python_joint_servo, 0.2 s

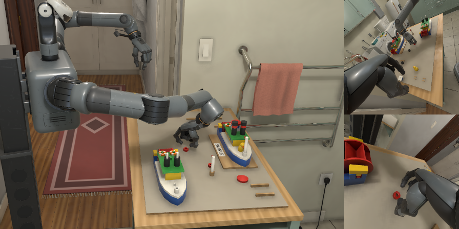R joints 75 52 -79 77 129 -75 -91, 568 -146 902, 0 0 -100, -51 86 0, 18, tips 17 23 107, 26 70 109, 6 44 75, -13 40 67. L joints 111 106 -100 116 132 -61 -35, 499 296 1131, -2 0 -100, -50 87 1, 19, tips 16 -22 124, 26 -71 125, 6 -44 75, -13 -40 66. Torso joints 664. Base. Camera -41 -1426 1711, 35 84 -42, 93 -37 4
right.servo_j([1.305, 0.915, -1.386, 1.346, 2.253, -1.311, -1.584])
right.gripper.move(0.018)
right.move_thumb(0.017, 0.023, 0.107)
right.move_index(0.026, 0.070, 0.109)
right.move_middle(0.006, 0.044, 0.075)
right.move_ring(-0.013, 0.040, 0.067)
left.servo_j([1.946, 1.846, -1.748, 2.024, 2.296, -1.066, -0.619])
left.gripper.move(0.019)
left.move_thumb(0.016, -0.022, 0.124)
left.move_index(0.026, -0.071, 0.125)
left.move_middle(0.006, -0.044, 0.075)
left.move_ring(-0.013, -0.040, 0.066)
torso.move(0.664)
base.move(0.000, 0.000, 0.000)

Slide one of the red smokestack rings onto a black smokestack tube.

right.servo_j([1.281, 0.904, -1.387, 1.335, 2.240, -1.293, -1.592])
right.gripper.move(0.017)
right.move_thumb(0.017, 0.023, 0.108)
right.move_middle(0.006, 0.044, 0.074)
left.servo_j([1.946, 1.846, -1.748, 2.024, 2.296, -1.066, -0.618])
left.gripper.move(0.020)
left.move_thumb(0.016, -0.021, 0.124)
left.move_index(0.025, -0.071, 0.125)
left.move_ring(-0.013, -0.040, 0.067)
